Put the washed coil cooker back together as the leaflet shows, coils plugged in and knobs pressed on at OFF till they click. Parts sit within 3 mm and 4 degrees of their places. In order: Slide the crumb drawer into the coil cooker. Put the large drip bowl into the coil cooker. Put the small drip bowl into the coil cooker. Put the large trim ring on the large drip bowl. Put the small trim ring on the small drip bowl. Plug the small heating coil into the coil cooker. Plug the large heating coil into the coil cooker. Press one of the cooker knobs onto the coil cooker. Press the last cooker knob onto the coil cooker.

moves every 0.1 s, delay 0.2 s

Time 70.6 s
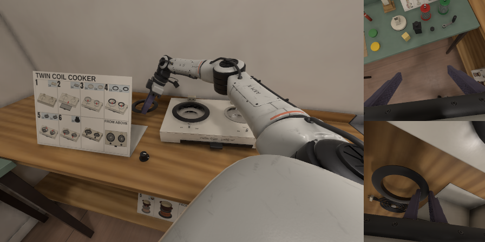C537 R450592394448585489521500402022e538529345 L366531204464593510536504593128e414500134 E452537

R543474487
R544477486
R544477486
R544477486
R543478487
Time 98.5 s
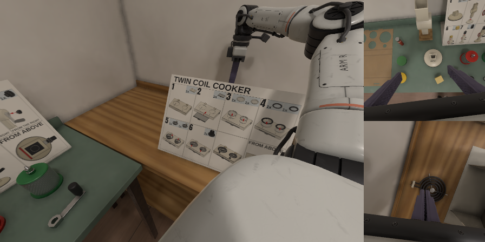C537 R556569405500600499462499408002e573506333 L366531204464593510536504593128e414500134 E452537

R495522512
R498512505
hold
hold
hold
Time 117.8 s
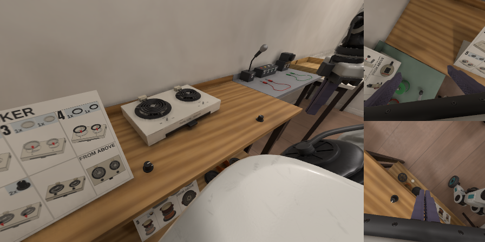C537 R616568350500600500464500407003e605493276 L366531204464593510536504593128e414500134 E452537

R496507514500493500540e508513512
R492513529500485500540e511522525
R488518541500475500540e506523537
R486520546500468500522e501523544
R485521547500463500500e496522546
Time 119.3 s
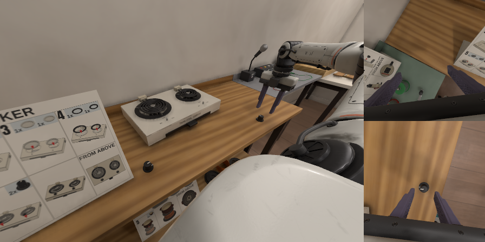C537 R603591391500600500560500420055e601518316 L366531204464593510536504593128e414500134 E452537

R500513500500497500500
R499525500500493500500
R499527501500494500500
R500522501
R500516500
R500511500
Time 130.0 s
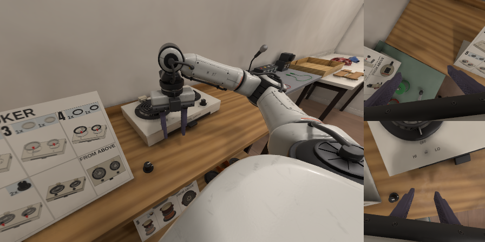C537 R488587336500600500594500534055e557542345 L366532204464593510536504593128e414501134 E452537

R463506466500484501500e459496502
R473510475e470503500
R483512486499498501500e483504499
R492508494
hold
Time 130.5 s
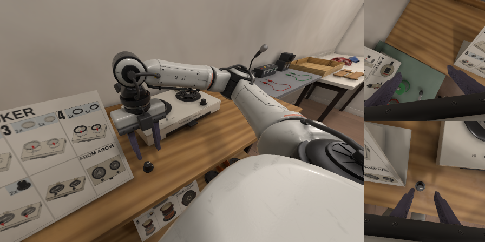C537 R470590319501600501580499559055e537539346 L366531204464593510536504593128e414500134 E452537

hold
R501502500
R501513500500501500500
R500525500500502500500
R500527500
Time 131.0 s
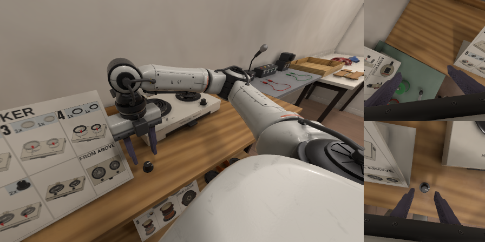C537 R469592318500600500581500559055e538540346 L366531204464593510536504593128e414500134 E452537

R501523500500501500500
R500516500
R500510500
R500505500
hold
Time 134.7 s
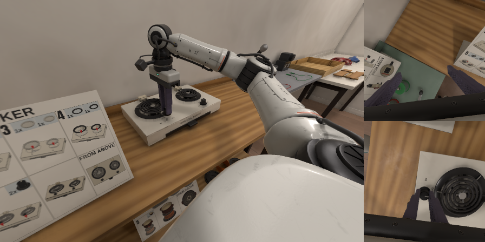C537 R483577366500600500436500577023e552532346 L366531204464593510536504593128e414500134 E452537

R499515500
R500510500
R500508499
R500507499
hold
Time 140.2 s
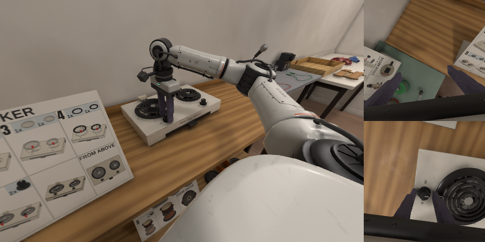C537 R483586366500600500436500577045e553536346 L366531204464593510536504593128e414500134 E452537

R501468496
R502467491500500500540e497484499
R503465482500500500540e504474496
R505463473499500500540e507470494
R507463468499500500540e508471493
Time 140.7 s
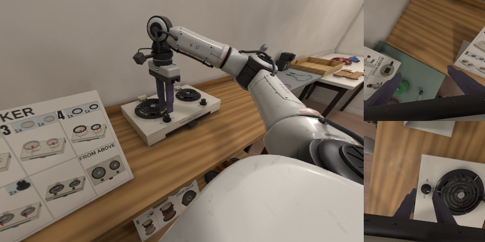C537 R483569362499600500436499577049e553527345 L366531204464593510536504593128e414500134 E452537

R507467468500500499519e507472492
R505476474e506477492
R503485482e504484494
R501493491
hold
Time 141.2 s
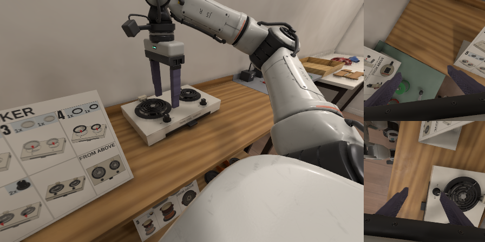C537 R487553347500600500437500577089e556514341 L366531204464593510536504593128e414500134 E452537

R500500500
hold
hold
hold
hold
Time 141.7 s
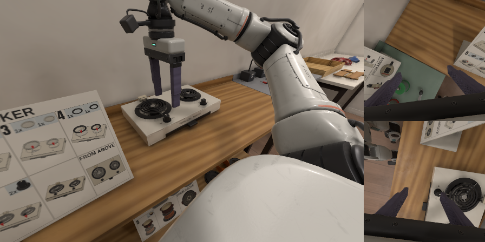C537 R487553347500600500436500577089e556513341 L366531204464593510536504593128e414500134 E452537

hold
hold
hold
hold
hold
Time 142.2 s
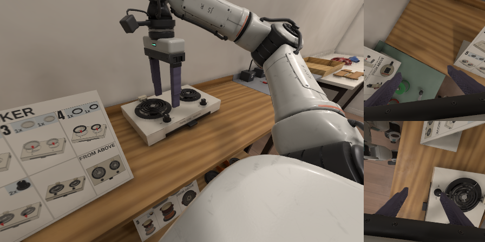C537 R487553347500600500436500577089e556513341 L366531204464593510536504593128e414500134 E452537

done
